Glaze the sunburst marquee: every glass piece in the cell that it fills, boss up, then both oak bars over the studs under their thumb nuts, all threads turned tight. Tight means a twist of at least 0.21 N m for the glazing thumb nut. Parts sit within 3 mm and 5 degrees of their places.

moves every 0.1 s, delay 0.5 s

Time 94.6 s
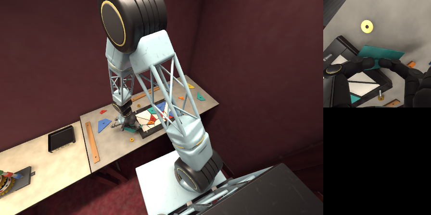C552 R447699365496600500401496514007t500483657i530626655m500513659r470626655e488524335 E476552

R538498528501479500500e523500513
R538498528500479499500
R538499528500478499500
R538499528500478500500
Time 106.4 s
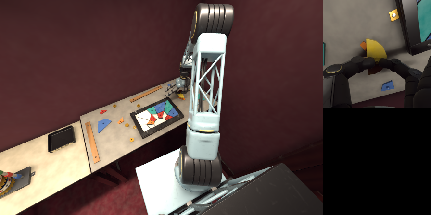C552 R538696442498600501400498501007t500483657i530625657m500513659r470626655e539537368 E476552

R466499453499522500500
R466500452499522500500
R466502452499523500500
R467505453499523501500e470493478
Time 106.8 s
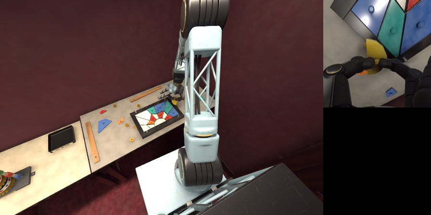C552 R523694421498600502406497535007t500483657i530625657m500513659r470626655e527527357 E476552

R468509455499522501500e471497482
R470512458499520500500e474500488
R478516469499514500500e481505498
R487517482499508500500e488508508
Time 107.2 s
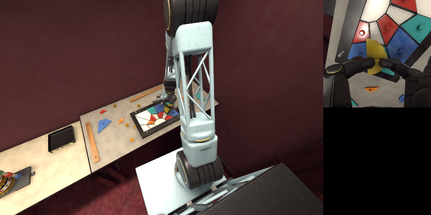C552 R509695400498600502424497565007t500483657i530625657m500513659r470626655e514522347 E476552

R495511493e495506508
R499503498
hold
hold
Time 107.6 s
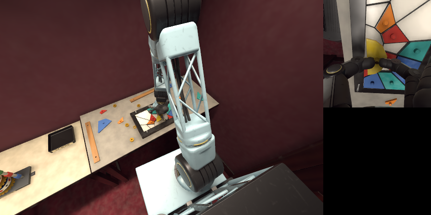C552 R497700383498600502446497584007t500483657i530625657m500513659r470626655e503522342 E476552

hold
hold
R500502500500501501500
R500505501
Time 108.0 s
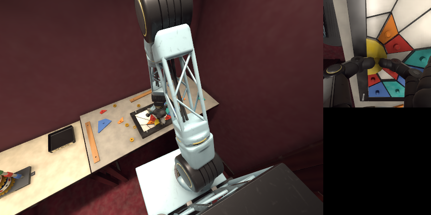C552 R495703380499600502449498586007t500483657i530625657m500513659r470626655e501523343 E476552

R501506501500501500500
R500505500
R500504500
R501504500
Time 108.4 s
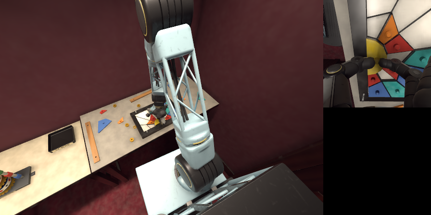C552 R495703380498600502449498586007t500483657i530625657m500513659r470626655e502523344 E476552

hold
R500501500
hold
hold
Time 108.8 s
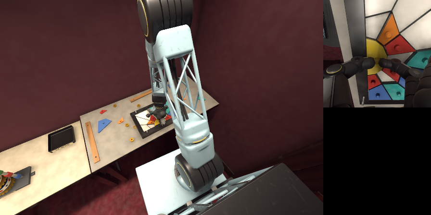C552 R495705381498600502450498586007t500483657i530625657m500513659r470626655e502525347 E476552

Rt500507496i500502498m500489494
Rt500501500i500501500m500499500
Rt500499500i500501500m500501500
Rt500499500
Rt500499500
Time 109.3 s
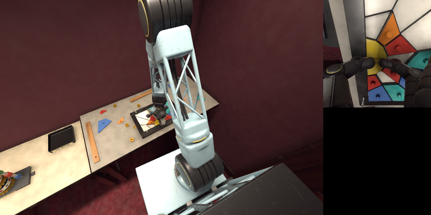C552 R495706381498600502450498586007t500483657i530625657m500513659r470626655e502525347 E476552

Rt500498500i500499501m500501500
Rt500495500m500504500
Rt500495500
Rt500495500m500504500
Rt500496500m500503500
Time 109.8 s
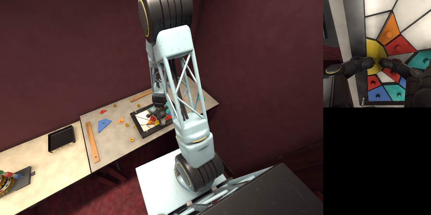C552 R495706381498600502450497586010t500482657i530625657m500515660r470626655e502525347 E476552

R503496503m500501500
R507489509
R516484520t500501501r500499501
R526484533t500502501
R534487542500501500500
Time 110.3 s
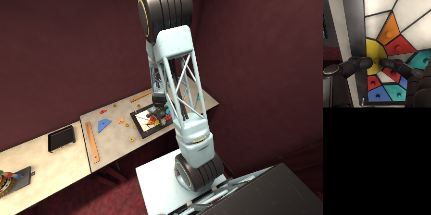C552 R495706381498600502450498587018t500477656i530625657m500519660r470626655e502526347 E476552

R536491546t500502501r500499501
R537494547
R537496547
R537498547500501499500e512513522
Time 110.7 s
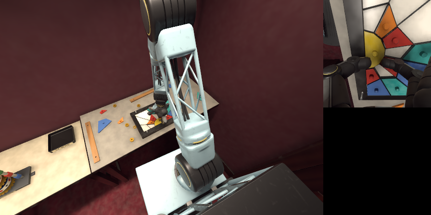C552 R501701387498600502450497587021t500476657i530625657m500520660r470626655e507523346 E476552

R537500547e511516524
R537502547e514517525
R538504547
R537507546
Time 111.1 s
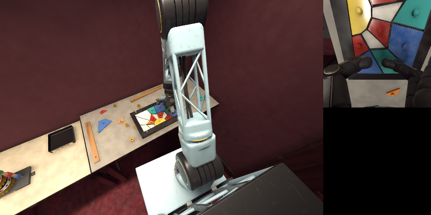C552 R516697407498600501451498587019t500478658i530625657m500520660r470625656e515526353 E476552

R535510544
R529513537501501499500
R520516525
R510513513
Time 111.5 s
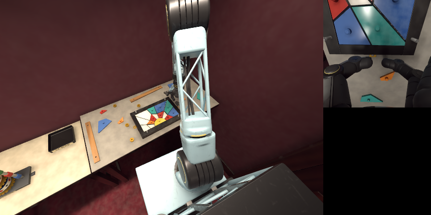C552 R532698428498600501451499587018t500478658i530625657m500520660r470625657e522534365 E476552

R504506504
hold
hold
hold
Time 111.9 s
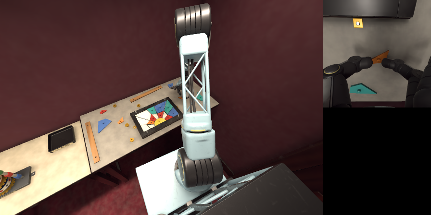C552 R546703445499600500452499588018t500478658i530625657m500520660r470625657e528545375 E476552

hold
R501506500
R502513500
R502515500
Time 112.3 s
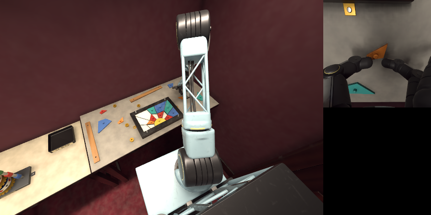C552 R548705447499600501452499588018t500478658i530625657m500520660r470625657e529546377 E476552

R501513500
R500509499
R500505500
hold
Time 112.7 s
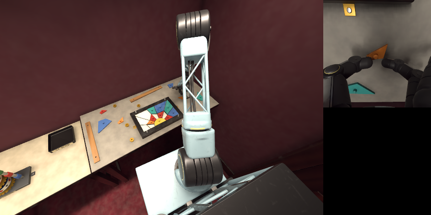C552 R548707447499600501452499588018t500478658i530625657m500520660r470625657e529547378 E476552

hold
hold
hold
Rt500503500m500497500
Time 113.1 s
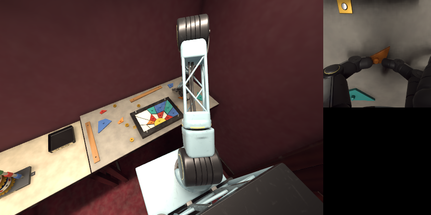C552 R549712447499600501452499588018t500478658i530625657m500520660r470625657e530550380 E476552

Rt500504500m500496500
Rm500496500
R500501500t500504500m500496500
Rt500498500m500496500
Rt500499500m500500501
Rt500504498i500498502m500492496r500496503
Rt500510495i500495505m500485491r500493506
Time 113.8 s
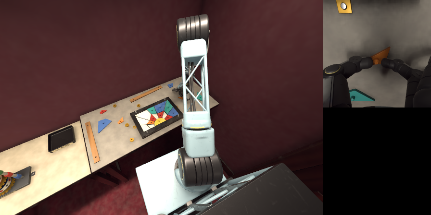C552 R549712447499600501452499588014t500480658i530625657m500517660r470625657e530550380 E476552

Rt500514492i500491508m500479486r500493506
Ri500491507m500481488r500492506
Rt500513493i500492506m500479488r500492506
Ri500492506r500492506
Rt500513493i500492505r500492505
